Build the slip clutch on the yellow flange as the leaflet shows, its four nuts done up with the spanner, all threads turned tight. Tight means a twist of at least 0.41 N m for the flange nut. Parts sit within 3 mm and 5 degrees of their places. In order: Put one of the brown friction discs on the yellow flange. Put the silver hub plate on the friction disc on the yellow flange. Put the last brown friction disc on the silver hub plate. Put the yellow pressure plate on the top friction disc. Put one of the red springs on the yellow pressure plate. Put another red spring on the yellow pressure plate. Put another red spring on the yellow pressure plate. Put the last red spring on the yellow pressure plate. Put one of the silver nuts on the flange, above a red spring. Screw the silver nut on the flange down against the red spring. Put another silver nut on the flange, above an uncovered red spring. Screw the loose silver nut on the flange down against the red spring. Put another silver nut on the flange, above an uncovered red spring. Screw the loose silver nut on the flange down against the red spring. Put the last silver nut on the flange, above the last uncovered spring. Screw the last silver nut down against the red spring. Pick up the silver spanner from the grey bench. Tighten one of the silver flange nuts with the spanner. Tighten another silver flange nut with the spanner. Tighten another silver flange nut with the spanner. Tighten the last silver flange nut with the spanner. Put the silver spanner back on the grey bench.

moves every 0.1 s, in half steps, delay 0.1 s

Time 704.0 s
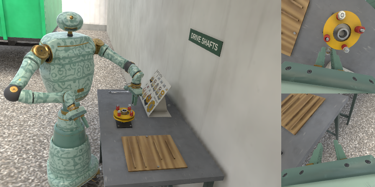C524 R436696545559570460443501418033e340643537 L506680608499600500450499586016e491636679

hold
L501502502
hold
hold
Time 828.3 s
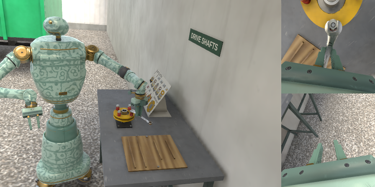C524 R360705547536570438413500450033e268660584 L515692593502600496577501564018e484642661

hold
hold
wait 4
L492498496500516500500
L486498490500530500500
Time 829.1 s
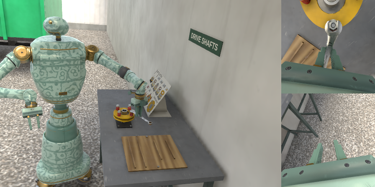C524 R360705547536570438413500450033e268660584 L515692593502600496577501564018e484642661

L483498490500534500500
L482498491500534500500
L482498491500536500500
L481498494500536500500
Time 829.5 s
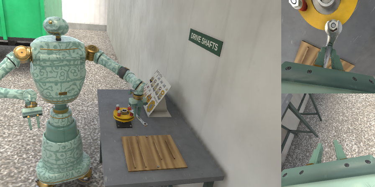C524 R360705547536570438413500450033e268660584 L511692591501600496590501544018e483642660

L481498494500534500500
L481498496500534500500
L481498496500534500500
L480498499500534500500
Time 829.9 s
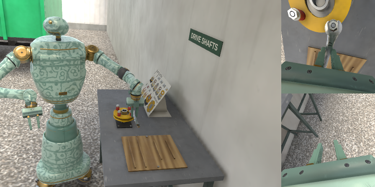C524 R360705547536570438413500450033e268660584 L507692589501600496598500519018e482643660

L478498500500536500500
L480498502500536500500
L480498502500536500500
L479498505500536500500
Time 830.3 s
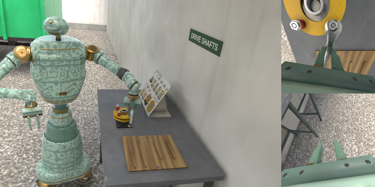C524 R360705547536570438413500450033e268660584 L503692589500600495600500494018e482645660

L477498506500538500500
L478498508500538500500
L478498510500538500500
L480498509500536500500
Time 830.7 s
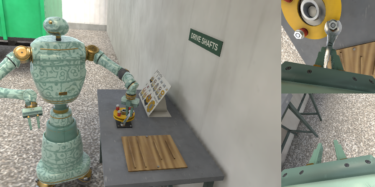C524 R360705547536570438413500450033e268660584 L498692589499600495595500469018e482646662

L486498507500524500500
hold
hold
L501498502501496502500
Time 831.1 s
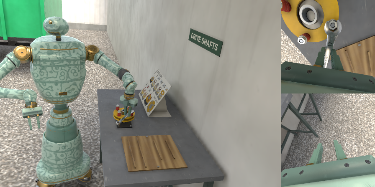C524 R360705547536570438413500450033e268660584 L496692590498600495589499455018e483647663

L506498498501488502500
L505492487500488500500
L499484474
L497474478499502498500
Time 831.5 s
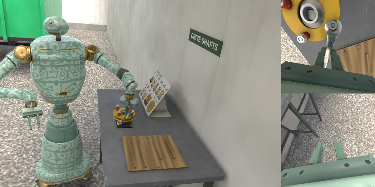C524 R360705547536570438413500450033e268660584 L497691589498600496592500461018e482646661

L497466492500506500500
L496466522500512500500
L496470551500516500500
L496476583500518500500
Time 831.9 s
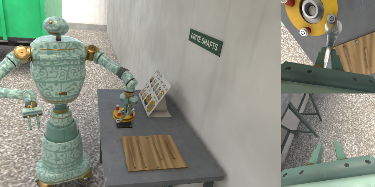C524 R360705547536570438413500450033e268660584 L496685588498600496590500456018e483643660

L493480607501520502500
L494486621501520502500e530492618
L495492627501518502500
L495496627501516502500
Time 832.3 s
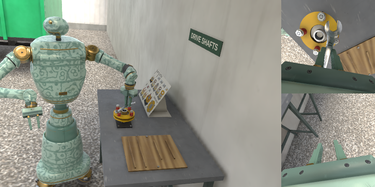C524 R360705547536570438413500450033e268660584 L495681608498600495583499444018e489642682

L494500628501514502500
L494504628501514502500
L494508628501514502500
L494510625501516502500
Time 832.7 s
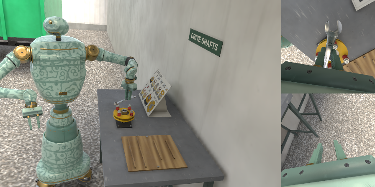C524 R360705547536570438413500450033e268660584 L493682635498600496576499435018e491631710

L493510624501516502500
L494512625501516502500e448366570
L494516625501514502500
L492520627500514500500
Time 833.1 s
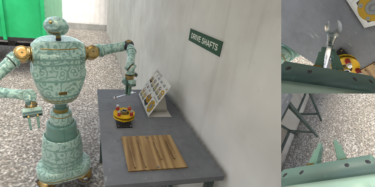C524 R360705547536570438413500450033e268660584 L492685662497600496568499426018e482602730

L491522625500516500500
L489522622502516499500
L489524622503516501500e445470543
L488526620501516502500e446484542
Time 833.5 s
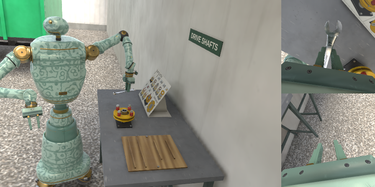C524 R360705547536570438413500450033e268660584 L490690688497600496559499419018e469587740

L487530618500516500500e451490538
L484532618502516499500e455496536
L481534617503516501500e459504536
L481536617501516502500e459514536
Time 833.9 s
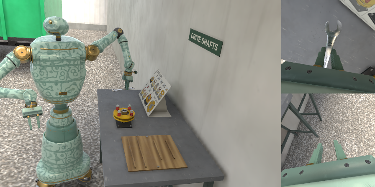C524 R360705547536570438413500450033e268660584 L487697714497600496549498413018e458585749

L480538616500518500500e459522536
L477542611502518499500e460530537
L475544605503518501500e462536536
L479540582501516502500
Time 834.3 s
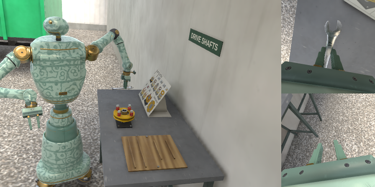C524 R360705547536570438413500450033e268660584 L482706739497600497538498407018e449590757

L484532557500514500500
L490518528
L497504509
L498498501501502502500
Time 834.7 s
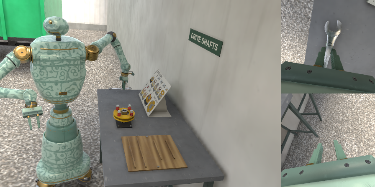C524 R360705547536570438413500450033e268660584 L479713752497600497529498404018e443597762

hold
hold
L499514498500498500500
L499530498
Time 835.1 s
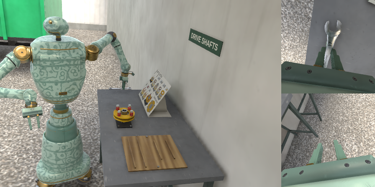C524 R360705547536570438413500450033e268660584 L479713752496600498528499404018e444597762

L499532498
L497526499
L496518498
L497514499
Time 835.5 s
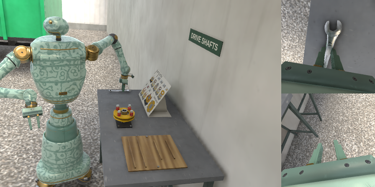C524 R360705547536570438413500450033e268660584 L478720752496600498529499404018e447601762

hold
hold
hold
hold
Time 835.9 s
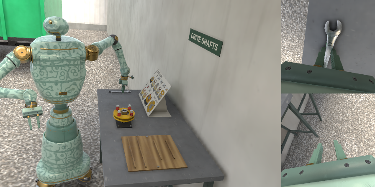C524 R360705547536570438413500450033e268660584 L478722752496600498529499404018e448602762

hold
L499500498
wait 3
L500500500500500500516
hold
hold
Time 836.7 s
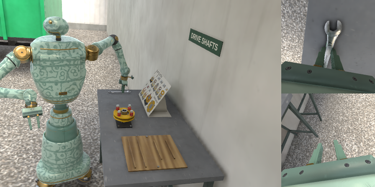C524 R360705547536570438413500450033e268660584 L478722751496600498529499404020e448603762

hold
L500484500
L500456500
L500436500
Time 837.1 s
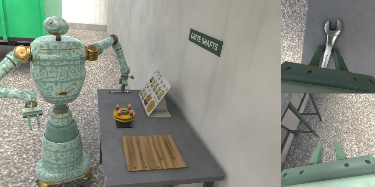C524 R360705547536570438413500450033e268660584 L478721751496600498529499404034e447602762

L497430499e482440488
L492446498499500506500e489452488
L482472495496500512500
L477478491496500512500e497480492
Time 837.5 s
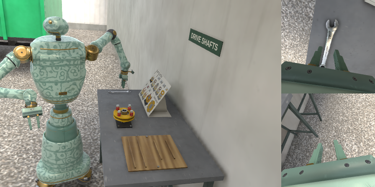C524 R360705547536570438413500450033e268660584 L477708751495600498529499404034e443590760

L477462484499500503500e501452477
L475450478501500494500e501430463
L472446473502500492500e495426457
L474464477502500492500e500444461
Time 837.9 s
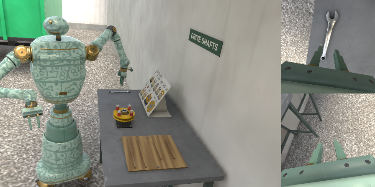C524 R360705547536570438413500450033e268660584 L472700748492600497529499404034e443581755

L480494485e518472470
L487510492
L495508496500500500500
hold
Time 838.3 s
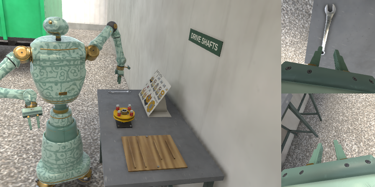C524 R360705547536570438413500450033e268660584 L468697744496600498529499404034e446573749

hold
hold
hold
hold
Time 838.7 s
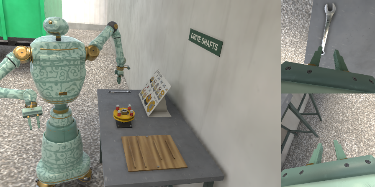C524 R360705547536570438413500450033e268660584 L467697744496600498529499404034e447573748

hold
hold
hold
hold
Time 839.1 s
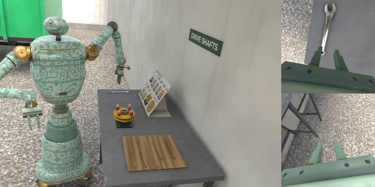C524 R360705547536570438413500450033e268660584 L467697744496600498529499404034e447573748

hold
hold
hold
hold
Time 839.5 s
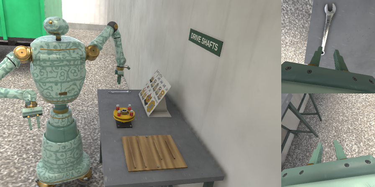C524 R360705547536570438413500450033e268660584 L467697744496600498529499404034e447573748

done
